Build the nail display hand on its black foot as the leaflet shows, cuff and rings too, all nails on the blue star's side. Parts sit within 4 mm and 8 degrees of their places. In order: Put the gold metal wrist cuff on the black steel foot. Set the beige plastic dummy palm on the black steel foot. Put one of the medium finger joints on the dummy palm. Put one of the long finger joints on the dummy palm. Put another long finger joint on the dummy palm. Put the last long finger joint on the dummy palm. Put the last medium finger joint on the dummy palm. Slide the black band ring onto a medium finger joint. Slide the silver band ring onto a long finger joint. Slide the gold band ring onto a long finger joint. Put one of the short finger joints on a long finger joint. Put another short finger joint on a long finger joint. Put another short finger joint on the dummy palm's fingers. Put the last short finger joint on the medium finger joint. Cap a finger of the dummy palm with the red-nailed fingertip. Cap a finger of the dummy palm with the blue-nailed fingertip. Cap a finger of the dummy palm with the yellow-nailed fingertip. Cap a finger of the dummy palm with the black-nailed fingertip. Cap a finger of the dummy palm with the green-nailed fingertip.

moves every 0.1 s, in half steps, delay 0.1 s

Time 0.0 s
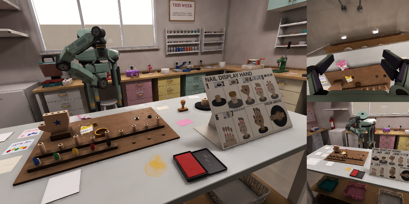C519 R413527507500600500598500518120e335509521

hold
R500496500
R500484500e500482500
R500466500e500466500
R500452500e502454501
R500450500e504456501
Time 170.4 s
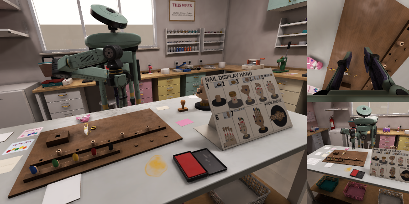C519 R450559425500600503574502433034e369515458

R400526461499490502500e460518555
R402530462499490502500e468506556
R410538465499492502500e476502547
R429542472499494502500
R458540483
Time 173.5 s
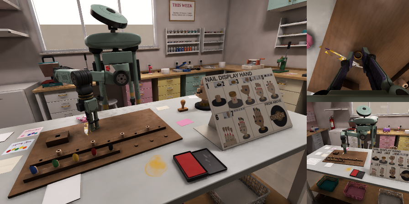C519 R418583413499600503581503442022e356526476

hold
hold
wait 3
R500492500
R502482501
R515460506
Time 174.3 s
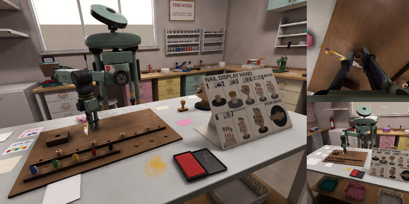C519 R418582413499600503581503442021e356525476

R535442513500502500500
R563438523500506500500
R583444532500506500500
R596452537500506500500
R601460540501506498500
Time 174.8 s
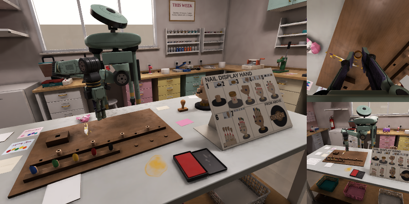C519 R430569417498600502579503439021e360517471

R600466539501508498500
R603466542501508498500
R603466542501508498500e558470443
R603466542500508497500e564482438
R601466540498508499500e572494431
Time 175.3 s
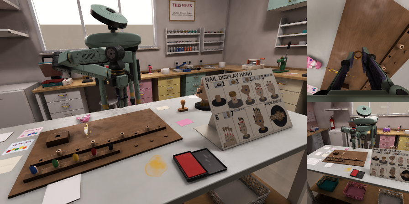C519 R457559428498600503575503434021e374506457

R603466539498508499500e580492432
R600468539501508498500e586480446
R603466542501510498500e594486444
R601466540500510497500e596488451
R603466539498510499500e606494451
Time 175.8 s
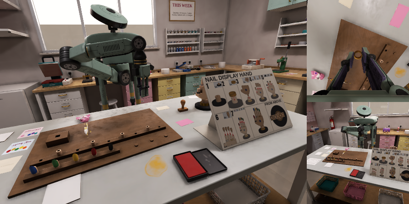C519 R485550439499600502570502428021e396502441

R600466539498508499500e608492462
R603466542500508497500e614498468
R601466540498508499500e612486484
R600466539498510499500e615490491
R601466540498510499500e617494498
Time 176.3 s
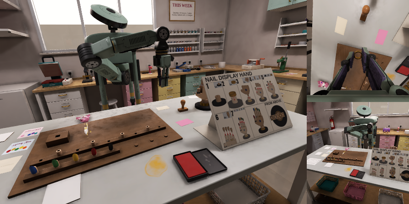C519 R512540450499600501563501423021e426499432

R601468540501508498500e611486510
R601466540500508497500e607478522
R601464540497508498500e611496523
R600466539498508499500e611500530
R601468540500508500500
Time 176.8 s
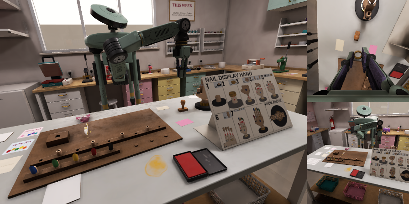C519 R539531461499600500557501418021e457496435

R600466539500506497500
R601464540498506496500
R603468539497506498500
R601472538497506498500
R589484534500506497500
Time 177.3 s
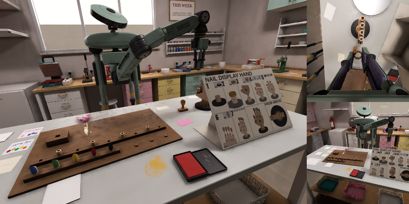C519 R567522472499600501551501414021e486493451

R572500527
R546518515
R521528505497502498500
R504524498
R500512497
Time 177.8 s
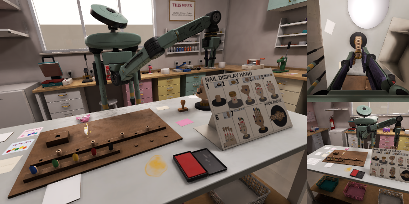C519 R583523479500600500548500412021e500495464

R501506498
R501504498
hold
hold
hold
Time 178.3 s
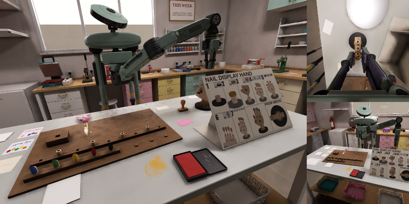C519 R583525478500600499548499412021e500496463

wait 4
R500514500
R500530500
R500548500
R500554500
R500544500
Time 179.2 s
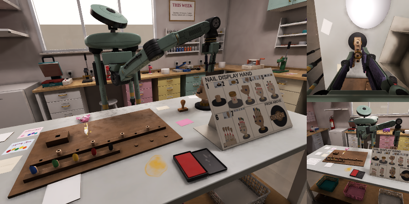C519 R583531478500600499548499412021e499498460

R500530500
R500520500
R500516500
hold
R500502500
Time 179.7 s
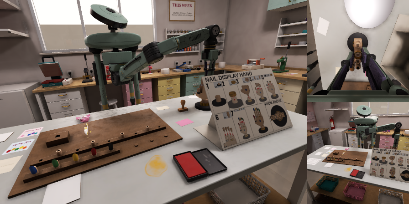C519 R583539478500600499548499412021e499502457

hold
hold
R500516500
R500532500
R500540500
R500536500
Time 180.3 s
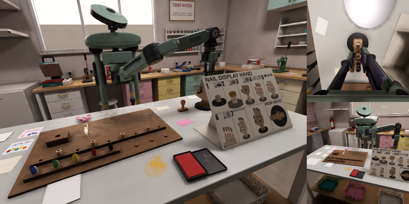C519 R583543478500600499548499412021e498503455

R500528500
R500520497
hold
R500502500
hold
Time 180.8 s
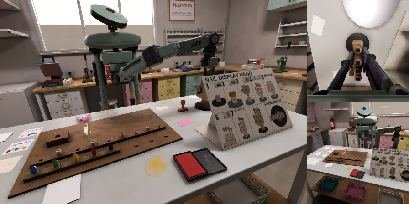C519 R583549478500600499548499412021e498506453

hold
R500502500500500500513
hold
hold
hold
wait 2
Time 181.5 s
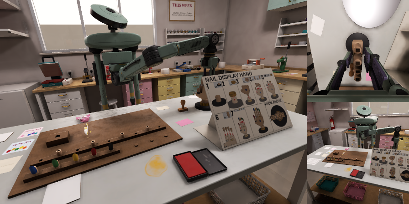C519 R583549478500600499548499412034e498506453

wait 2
R500486500
R500470500
R502450501
R498436499
R485436490
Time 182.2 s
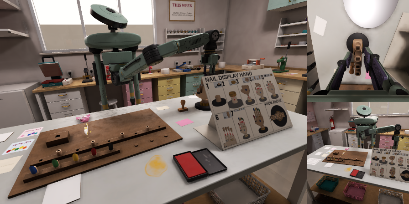C519 R583543478500600500548499412035e498503455

R468446480500498500500
R443470462
R423488450502498501500
R413504443502498501500
R410512440
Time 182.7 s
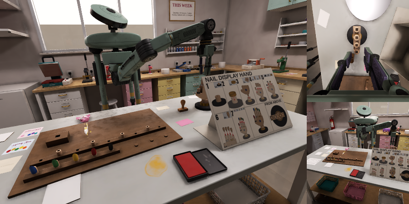C519 R571532471500600500549500413034e488498449

R410516440502498501500
R408518439
R408518439500498503500
R407520438500496503500
R408518439
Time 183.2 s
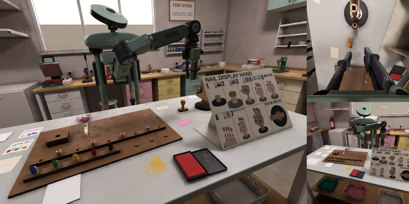C519 R547536455501600500551500414034e462499435

R408520439502496501500
R408518439
R410518440502498501500
R410518440500496503500
R410518440
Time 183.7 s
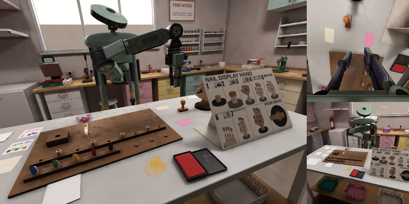C519 R523540439501600501553500415034e436505428

R407518441500496503500
R409518442e410504517
R410518440502498501500e412498523
R408516439502498501500
R410518440502496501500e424508527
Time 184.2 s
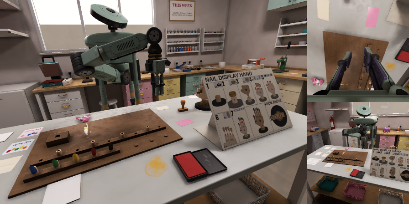C519 R498545423500600501556501417034e412509430

R410518440e428496535
R408516439499498502500e432504533
R411516442499496502500e444512527
R408518439e446496535
R410518440502498501500e451496534
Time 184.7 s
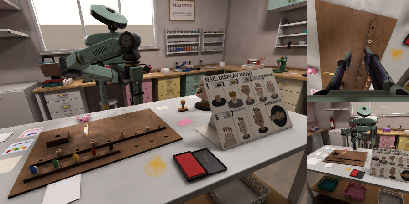C519 R474550407500600502558502419034e393512438

R411516442500496500500e459508527
R410518440e463520520
R407518441499498502500e469516520
R407518441500498503500e475494524
R410516440e480492520
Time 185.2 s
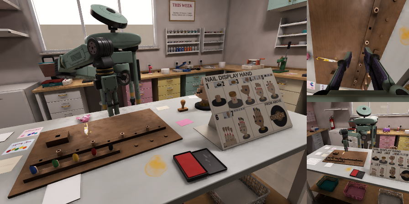C519 R449555391500600503560503420034e382515445

R410516440499496502500e483502513
R410518440
R411518439
R410520440500498500500
R413522443
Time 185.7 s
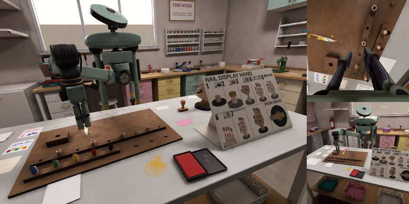C519 R425559375499600503562503422034e378516448

R424532448499498502500
R437538457
R464538474
R487534488
R498524496
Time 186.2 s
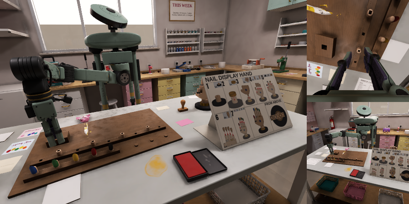C519 R406568363499600504563504423034e378521445

R501514498
R503508500
hold
R500502500
hold
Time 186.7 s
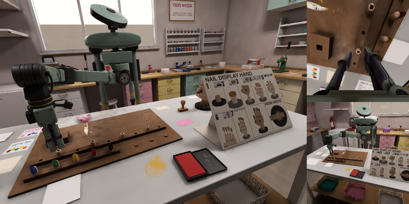C519 R406572363499600503563503423034e378523445

hold
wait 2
R500510500500500500496
R500522500
R500534500
R500536500
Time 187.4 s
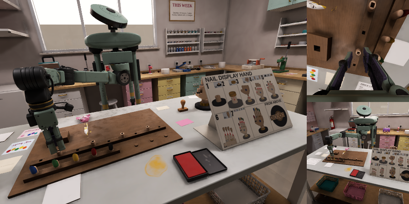C519 R406575363499600503563503423031e378524445

R500530500
R500520500
R500510500
hold
hold
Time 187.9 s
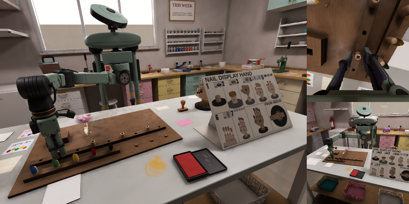C519 R406581363499600503563503423030e377527446

hold
R500500500500500500470
hold
hold
hold
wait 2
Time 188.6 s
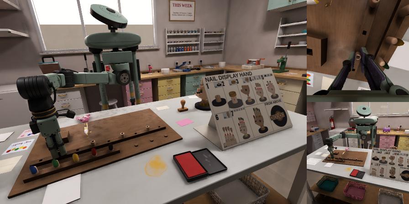C519 R406581363499600503563503423015e377528446

hold
hold
hold
hold
R501482498
R504464501
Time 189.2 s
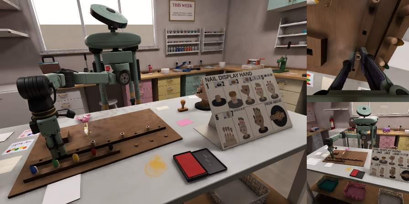C519 R406581363499600503563503423014e377528446

R517446510
R534438522
R558440536
R577452550
R587462557501498498500
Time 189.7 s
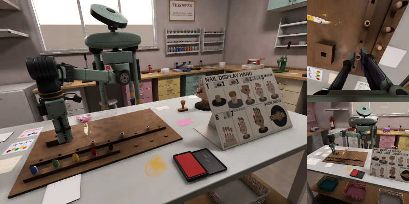C519 R416566368498600503563503423014e377520447

R587470560
R590472560
R590474560
R590474560
R589474558500500500500
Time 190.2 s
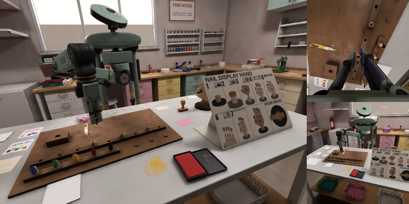C519 R440558384499600503564503423014e379514447

R592474561
R590474560
R590474560501498498500
R590474560
R590474560
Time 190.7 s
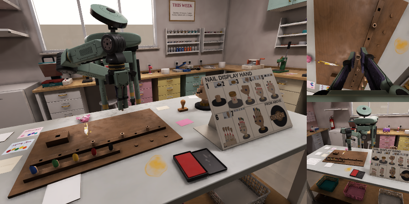C519 R464551401498600502565503424014e387508444

R592472561500500497500
R592474561
R590474560
R593472559e570492471
R589474558e571496472
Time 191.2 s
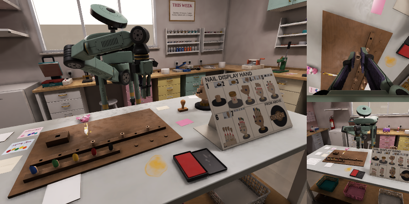C519 R488543417499600501565502424014e401500439

R587476557e577488479
R589474558498498499500e583498476
R590474560e588500480
R592474561
R589472561
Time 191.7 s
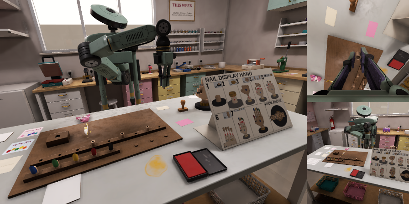C519 R513536433499600501565501424014e423499432

R591472562e598498496
R589476558e599504499
R590476557e596490514
R590474560498498499500
R591472562
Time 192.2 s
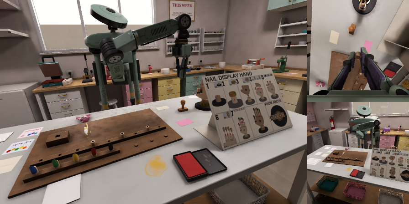C519 R537529449499600501565502424014e450496434

R592474561e600496535
R589474558500500497500e600510535
R590476560e600506546
R590480560
R580492553
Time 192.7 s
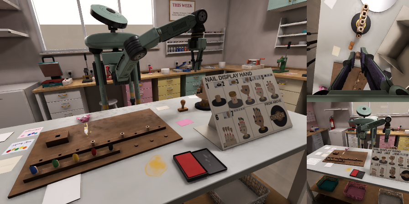C519 R561522465499600501566501425014e477494444

R561508541
R537520524
R516526509
R504522501
R501514498
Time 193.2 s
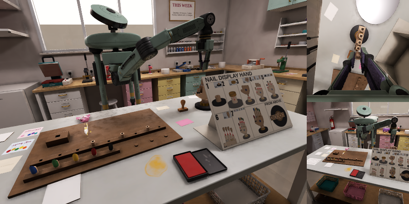C519 R573526473500600500566500425014e490496453

R500508500
R498504499
hold
hold
hold
hold
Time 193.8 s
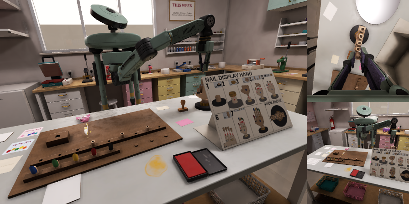C519 R573527473500600500566500425014e490497452

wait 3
R500516500
R500532500
R501538498
R500532500
R499524502
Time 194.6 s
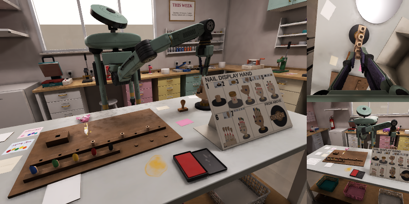C519 R573533473500600500566500425014e490499450

R500518500
hold
R500502500
hold
hold
R500508500
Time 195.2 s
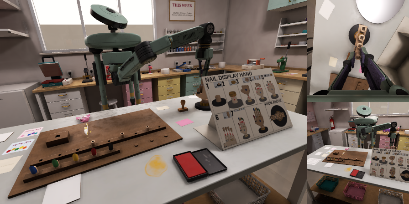C519 R573536473500600500566500425014e489500449

R500514500
hold
hold
R500504500500500500516
hold
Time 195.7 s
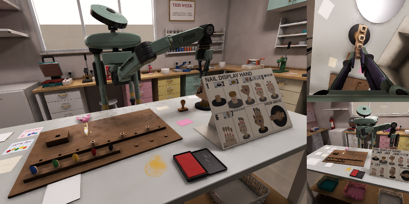C519 R573538473500600500566500425014e489501448

hold
hold
hold
hold
R502480501
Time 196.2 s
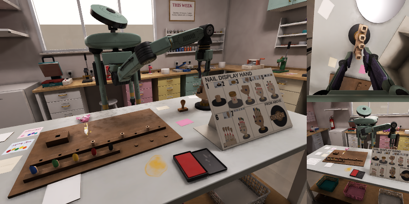C519 R573538473500600500566500425030e489501448

R498460499
R485450490
R467454477
R441472458
R421494446
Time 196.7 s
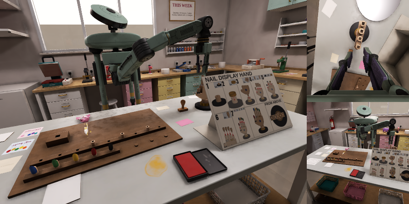C519 R568528470501600500566500425030e486497449

R409512435
R406522433
R407526434
R407526434
R408526437
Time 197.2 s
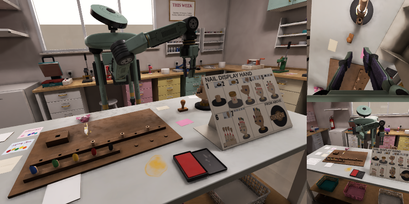C519 R544532453501600500566499425030e462499435

R408526437502502504500
R407526434
R409526435
R409526435502500501500
R408526437
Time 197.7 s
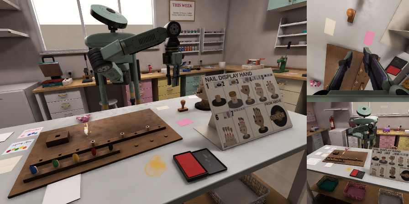C519 R519539435500600501565501424030e436505428

R406526435e403506512
R409524435e407498520
R409524438500502503500
R408526437e420510522
R407526434e422500530
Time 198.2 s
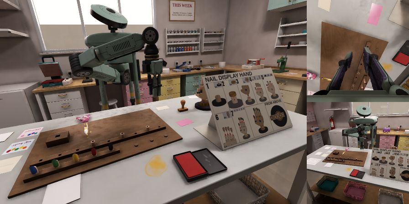C519 R494546418500600502565502424030e411510430

R410522436e433506528
R409526435
R410526436502500501500e443510528
R409526435e450494533
R409524438e456502527
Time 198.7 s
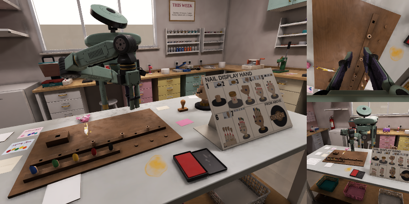C519 R470553401499600503565503424030e393513438

R408524437499502502500
R410524436
R409526435
R411528439
R419538445
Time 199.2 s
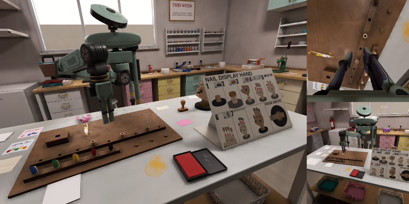C519 R445559383499600503564503423030e383516443

R437544455
R461544472
R483536486500500500500
R498524496
R502514501
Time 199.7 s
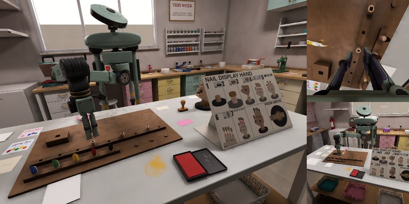C519 R433570375499600504564503423030e380523444

R502506501
R500504500
hold
hold
hold
